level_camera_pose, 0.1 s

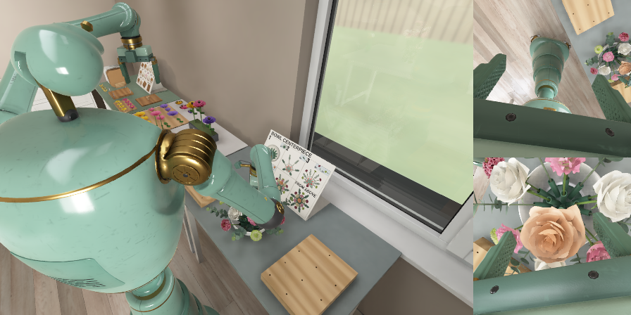R 36 781 748, -20 98 -9, 6 10 99, 98. L -373 323 929, 0 100 0, 99 0 -11, 110. Base. Camera 1816, -2 61 79, 100 3 0
R509695437480598491506510599098 L407581482500600500599500489110 B500500500

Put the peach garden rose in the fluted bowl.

hold
